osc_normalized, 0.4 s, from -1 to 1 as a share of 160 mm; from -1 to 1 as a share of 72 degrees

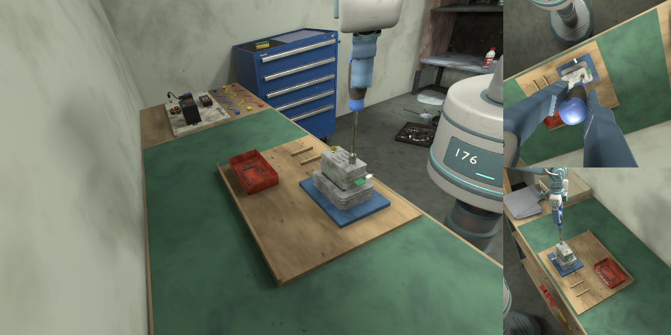R 513 -74 1162, -1 0 -100, 72 69 -1, 32. Base. Camera 862 238 1317, -29 -77 -57, -87 46 -16

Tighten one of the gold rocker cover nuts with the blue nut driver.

[0.035, -0.077, 0.000, -0.007, -0.002, -0.707, 0.62, 0.000, 0.000, 0.000]
